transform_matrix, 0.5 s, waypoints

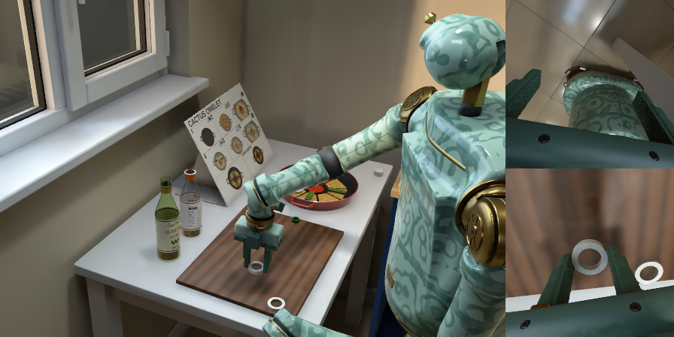R 439 -157 827, 2 0 -100, -95 32 -1, 40. L 377 165 709, 0 0 -100, 0 -100 0, 110. Base. Camera 442 931 1662, 1 -89 -46, -100 -4 4
right matrix: -0.321 -0.947 0.015 0.439 -0.947 0.321 0.000 -0.157 -0.004 -0.015 -1.000 0.827; gripper: 0.040
left matrix: 1.000 0.000 -0.001 0.377 0.000 -1.000 0.000 0.165 -0.001 0.000 -1.000 0.709; gripper: 0.110
base: 0.000 0.000 0.000

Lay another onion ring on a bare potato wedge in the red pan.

right matrix: -0.329 -0.944 0.003 0.352 -0.944 0.329 0.000 -0.328 -0.001 -0.002 -1.000 0.845; gripper: 0.038
left matrix: 1.000 0.000 0.000 0.377 0.000 -1.000 0.001 0.165 0.000 -0.001 -1.000 0.709
